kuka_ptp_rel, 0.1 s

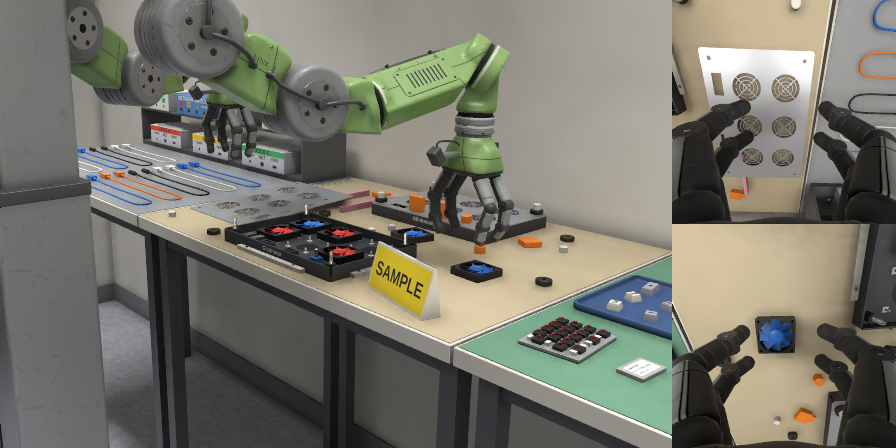R joints 9 -13 62 55 48 -132 -47, 490 -262 75, -1 1 -100, 7 100 1, 68, tips 19 -42 147, 18 42 147, -18 42 147, -18 -42 146. L joints 22 -16 65 64 120 148 8, 454 349 129, 0 0 -100, 0 100 0, 68, tips 19 42 147, 18 -42 147, -18 -42 146, -18 42 146. Torso joints 752. Base. Camera -411 -953 382, 65 72 -26, 75 -67 1

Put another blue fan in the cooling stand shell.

R: PTP_REL {A1 0.26, A2 0.42, A3 -1.12, A4 0.13, A5 -0.98, A6 1.40, A7 -1.02}
L: PTP_REL {A1 0.02, A2 -0.06, A3 0.03, A4 0.04, A5 0.00, A6 0.01, A7 -0.02}
L: GRIP(68.7)
